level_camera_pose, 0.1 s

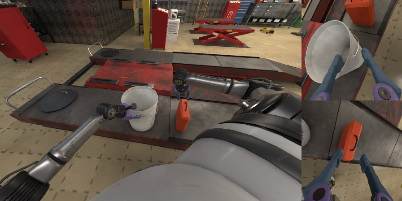R 226 494 504, 33 92 22, 94 -30 -13, 45. L -91 509 386, 51 70 50, 47 26 -84, 52. Camera 860, 0 72 69, 100 0 0
R556623376533592522594470487045 L477627346551570550547526416052

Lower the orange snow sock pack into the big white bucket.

R561630377542589517590460485045 L477628346551570550547526416052
